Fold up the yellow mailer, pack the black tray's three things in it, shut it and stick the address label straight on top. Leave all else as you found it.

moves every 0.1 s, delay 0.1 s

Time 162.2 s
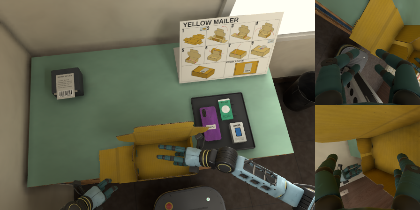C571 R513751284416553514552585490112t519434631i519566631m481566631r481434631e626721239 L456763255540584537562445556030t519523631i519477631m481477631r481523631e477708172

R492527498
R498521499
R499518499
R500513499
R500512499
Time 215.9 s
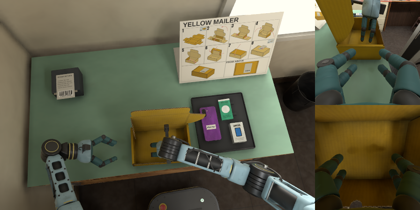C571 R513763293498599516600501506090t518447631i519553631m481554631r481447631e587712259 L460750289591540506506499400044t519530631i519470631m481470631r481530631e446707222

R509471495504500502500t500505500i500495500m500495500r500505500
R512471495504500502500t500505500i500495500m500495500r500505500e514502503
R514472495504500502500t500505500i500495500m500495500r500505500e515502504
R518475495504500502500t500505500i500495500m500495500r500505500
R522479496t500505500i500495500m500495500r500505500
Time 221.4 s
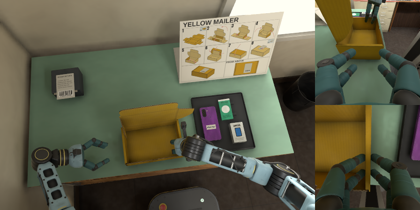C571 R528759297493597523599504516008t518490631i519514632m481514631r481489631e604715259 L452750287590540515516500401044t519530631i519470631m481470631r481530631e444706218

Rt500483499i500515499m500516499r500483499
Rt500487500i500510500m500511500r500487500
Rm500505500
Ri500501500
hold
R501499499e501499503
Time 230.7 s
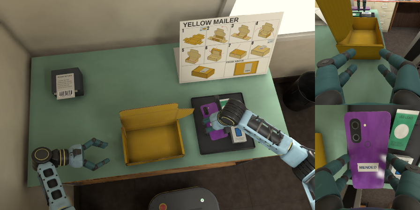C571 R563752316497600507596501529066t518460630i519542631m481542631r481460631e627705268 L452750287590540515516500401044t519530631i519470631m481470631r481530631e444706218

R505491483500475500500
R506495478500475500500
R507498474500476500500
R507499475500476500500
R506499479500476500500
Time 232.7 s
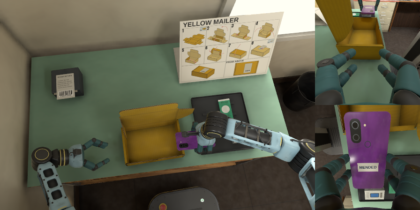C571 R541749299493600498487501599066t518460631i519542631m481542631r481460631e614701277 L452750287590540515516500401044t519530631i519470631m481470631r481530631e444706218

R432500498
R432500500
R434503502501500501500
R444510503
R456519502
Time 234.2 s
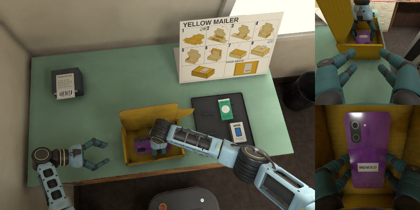C571 R503771300493600498485500599066t518460630i519542631m481542631r481460631e575698270 L452750287590540515516500401044t519530631i519470631m481470631r481530631e444706218

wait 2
Rt500507500i500490500m500490500r500509500
R501499499t500501500i500501500m500501500r500501500
R501497499t500498500i500502500m500502500r500498500
R501494499t500496500i500504500m500504500r500496500
R501487499t500492500i500506500m500506500r500492500e502495506
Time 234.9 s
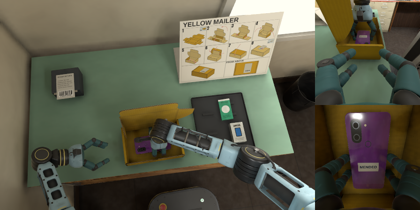C571 R503770300493600498485500599070t518458631i519545631m481545631r481458631e575698270 L452750287590540515516500401044t519530631i519470631m481470631r481530631e444706218

R501479499i500505500m500505500e505494508
R501465499i500502500m500502500e507493511
R503454499500500500500r500498500e510493513
R514452498t500500501
R528459497
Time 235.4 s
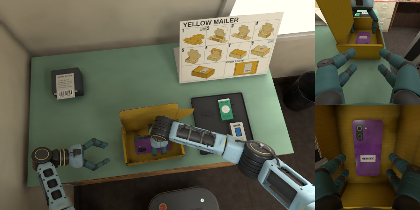C571 R503758300492600499485500599082t518451631i519549631m481549631r481451632e579697274 L452750287590540515516500401044t519530631i519470631m481470631r481530631e444706218

R546473495
R559485495t500501500
R567494495
R570497497
R570499500e563502497
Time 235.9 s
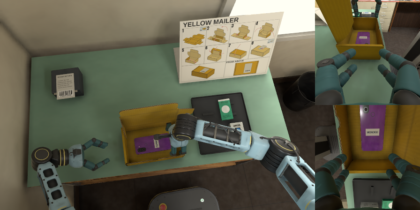C571 R526749299492600500485499599081t518452631i519549631m481549631r481451632e604701277 L452750287590540515516500401044t519530631i519470631m481470631r481530631e444706218

R569500503499498498500
R566501510500493498500
R561503516501487498500
R551504520501481497500
R541504521502478497500
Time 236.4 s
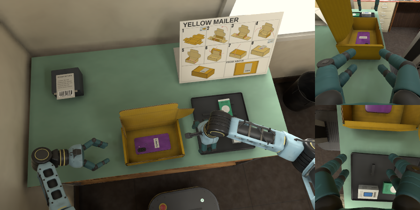C571 R552750304494600500473498596081t518452631i519549631m481549631r481451632e627698275 L452750287590540515516500401044t519530631i519470631m481470631r481530631e444706218

R533504521502477497500
R527504521502476497500
R524504520502476497500
R521504520503476497500
R519504519503476498500
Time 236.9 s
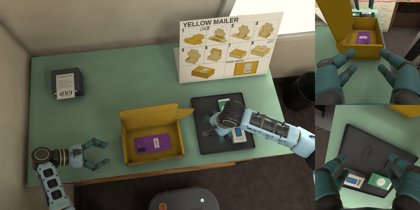C571 R564751312497600501442498581081t518452631i519549631m481549631r481451632e633694276 L452750287590540515516500401044t519530631i519470631m481470631r481530631e444706218

R518504519503477498500
R517504518503477498500
R516504518503477497500
R515503518503476497500
R515504519503476497500
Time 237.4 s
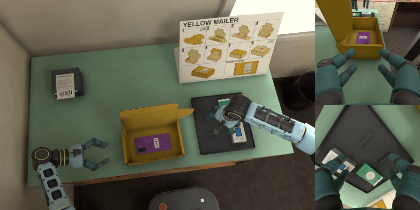C571 R570753320500600504420497560081t518452631i519549631m481549631r481451632e635691277 L452750287590540515516500401044t519530631i519470631m481470631r481530631e444706218

R514504519503476498500
R514504519503476498500
R514504519503476498500
R513504519503476497500
R513504520503477497500
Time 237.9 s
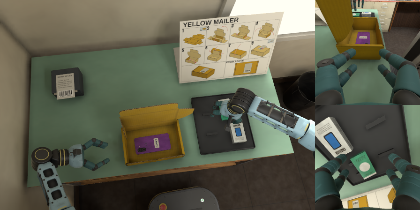C571 R575755328501600508404498528081t518452631i519549631m481549631r481451632e636689278 L452750287590540515516500401044t519530631i519470631m481470631r481530631e444706218

R512504520503478498500
R511503517502481498500
R509503514502484499500
R507501510501489499500
R505501506501492499500e499495503
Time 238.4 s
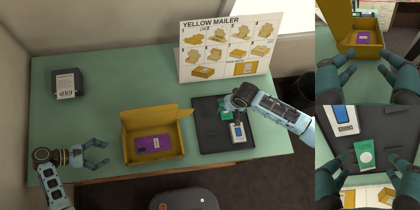C571 R580757336501599511400501498081t518452631i519549631m481549631r481451632e635687279 L452750287590540515516500401044t519530631i519470631m481470631r481530631e444706218

R503501504501495499500
R503501504501496499500
R502500503501497500500
hold
hold
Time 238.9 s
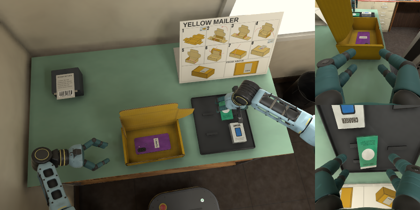C571 R581757338501599512400502492081t518452631i519549631m481549631r481451632e635686280 L452750287590540515516500401044t519530631i519470631m481470631r481530631e444706218

R501499499
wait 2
R501510499499500501500t500504500i500491500m500496500r500509500
R501520499
R501526499498500501500t500504500i500496500m500496500r500503500
R501526499499500501500t500504500i500497500m500496500r500503500
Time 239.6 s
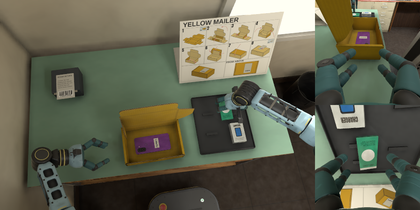C571 R581761338500599511400501492071t518455631i519542632m481546631r481458632e634687280 L452750287590540515516500401044t519530631i519470631m481470631r481530631e444706218

R501523499t500504500m500496500
R501518499m500496500
R501512498t500502500i500496500m500496500r500504500
Rt500510499i500484498m500485499r500515498
Rt500504500i500496500m500495500r500504500
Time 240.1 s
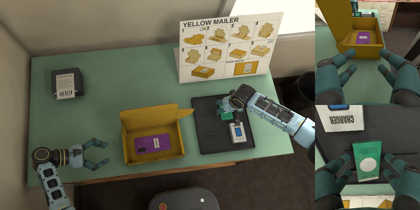C571 R581769338500599510400500492064t518459631i519539632m481541631r481461632e631690280 L452750287590540515516500401044t519530631i519470631m481470631r481530631e444706218

Rt500501500i500503500m500501500r500497500
Ri500508500
hold
Rt500512501i500495500m500495500r500505500
R501502499i500489500m500490500r500511500
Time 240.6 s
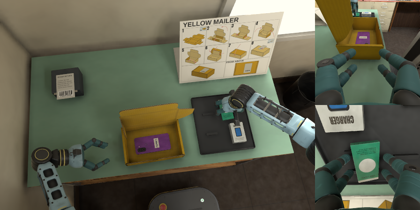C571 R581769338500599510400501492064t518459631i519539631m481539631r481461631e631690280 L452750287590540515516500401044t519530631i519470631m481470631r481530631e444706218

Rt500505500i500493499m500493499r500507499
Rt500513498i500484497m500484497r500515497
Rt500520496i500476493m500476493r500524493
hold
Ri500479494r500522494
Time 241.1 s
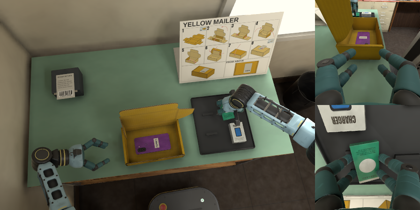C571 R581769338500599510400501492045t518467630i519528630m481525630r481471630e631690280 L452750287590540515516500401044t519530631i519470631m481470631r481530631e444706218

Rt501517497i500478493m500481494r500523493
hold
hold
R500500499500500500500
hold
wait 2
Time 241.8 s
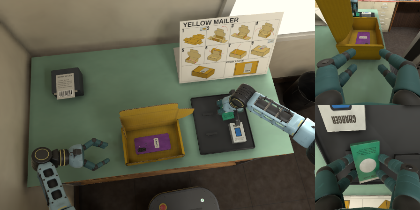C571 R581769338500600510400501492043t519468630i519528630m481526630r481472630e631690280 L452750287590540515516500401044t519530631i519470631m481470631r481530631e444706218

R501500499500500500500
Rt500515497m500479493
R500502499m500487496
Ri500478493m500493499
Rm500497500
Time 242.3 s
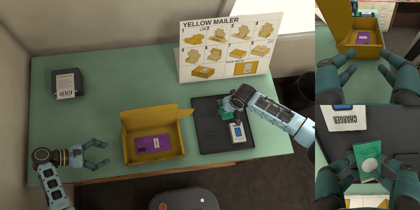C571 R581768338500599510400501492038t519471630i519526630m481515626r481476630e631689280 L452750287590540515516500401044t519530631i519470631m481470631r481530631e444706218

Rt500506498i500489497m500498500r500510497
Rt500499500i500500499m500500499r500499500
Rt500498500i500502500m500502500r500498500
Rt500496500i500505500m500504500r500496500
Rt500490500i500512501m500518503r500488500
Rt500486501i500518502m500527505r500484501
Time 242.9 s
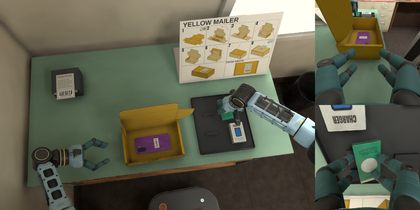C571 R581768338500600510400501492043t519468630i519527629m481517626r481472630e631690280 L452750287590540515516500401044t519530631i519470631m481470631r481530631e444706218

R501501499t500491501i500519501r500487501
Rt500498501i500509501m500513502r500494501
Ri500501500
hold
hold
Ri500498500
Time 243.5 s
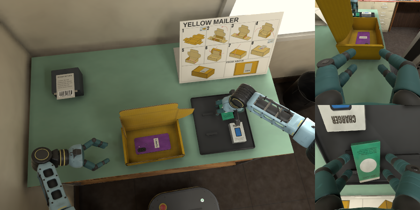C571 R581769338500600510400501492066t519459631i519541631m481541631r481459631e631690280 L452750287590540515516500401044t519530631i519470631m481470631r481530631e444706218

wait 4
R500501499500499498500t500503500i500495500m500495500r500504500
R499503499499498496500t500509499i500486499m500486499r500513499
R498503499498496493500t500504500i500494500m500493500r500506500
R498502499497495491500t500501500i500502500m500502500r500498500
R498501499497495491500t500498500
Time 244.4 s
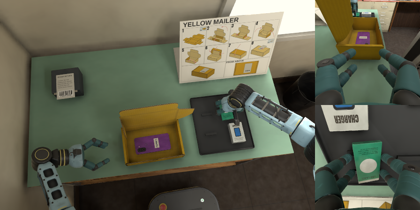C571 R581769338504600509401505489053t519463631i519533631m481533630r481467631e629690281 L452750287590540515516500401044t519530631i519470631m481470631r481530631e444706218

R499500500497496492500t500498500
Ri500504500
Ri500505500
Ri500505501
Ri500506501
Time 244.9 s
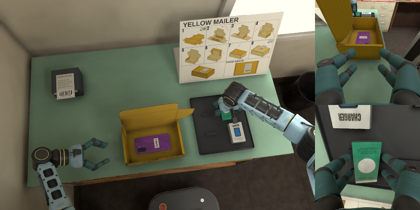C571 R581769338513599505402514484059t519461631i519536630m481538631r481461631e623689283 L452750287590540515516500401044t519530631i519470631m481470631r481530631e444706218

Ri500506501
Ri500507501
Rt500510500i500496500m500495500r500510500
Ri500495500
Rt500505500m500495500r500505500
Rt500504500i500495500m500495500r500505500
Rt500502500m500495500r500503500
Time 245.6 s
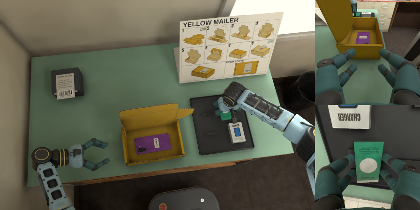C571 R580769338513599505402514484049t519469631i519534631m481534631r481468631e623690283 L452750287590540515516500401044t519530631i519470631m481470631r481530631e444706218

Ri500500501m500499500r500501500
Rt500506499i500489499m500490499r500510498
Rt500513497i500479496m500480496r500520495
Rt500517495i500470492m500472492r500528491
Ri500472492r500526491
R502501499t500514496i500475493m500475493r500524492
Rt500513496i500477494m500477494r500522493
Rt500512497i500478495m500478495r500521494
Rm500479495r500520494
Rm500478494r500521494
Rm500477494
Ri500477495
Re499496503
Re499492505
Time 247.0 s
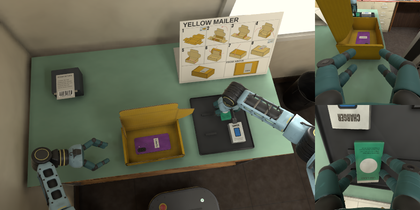C571 R580769338513599505402514484044t519472630i519533631m481532631r481471631e623689283 L452750287590540515516500401044t519530631i519470631m481470631r481530631e444706218

R502499499
R502489499
R502476499
R500462497
R495454493500499501500
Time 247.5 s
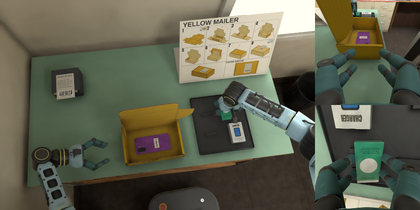C571 R581765338513599506402514484044t519472630i519533631m481532631r481471631e626685284 L452750287590540515516500401044t519530631i519470631m481470631r481530631e444706218

R484454482500500502500
R472459471500500503500e508487503
R462468461500500504500e502493502
R457477454500500505500
R456487449500501506500
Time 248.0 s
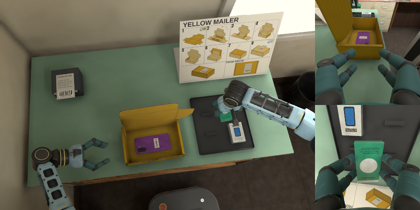C571 R573750330510599507402511484044t519472630i519533631m481532631r481471631e630681285 L452750287590540515516500401044t519530631i519470631m481470631r481530631e444706218

R457494446500501506500
R457498445499501506500
R456499445499500506500
R452499452499500505500
R446499461500500504500
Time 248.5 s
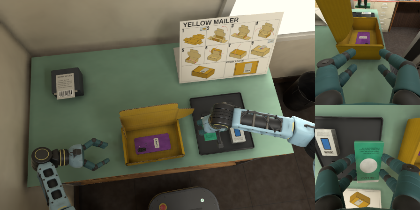C571 R552746307502600507401503485044t519472630i519533631m481532631r481471631e624686284 L452750287590540515516500401044t519530631i519470631m481470631r481530631e444706218

R439500474
R435500485
R432501493e434500503
R432501498
R432501501
